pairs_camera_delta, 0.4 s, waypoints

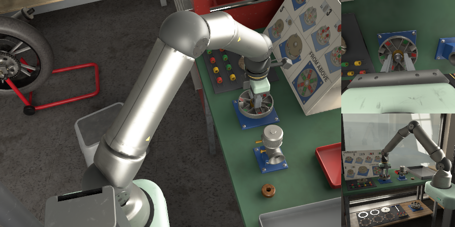R 271 -45 1259, 14 61 78, 16 76 -63, 31. Base. Camera 1042, -14 -62 -78

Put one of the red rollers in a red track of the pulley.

position x=-1 y=-2 z=-4 rotation rx=-0.1 ry=-0.1 rz=+0.1 grip=+7 | base forward=+0 left=+0 turn_left=+0.0
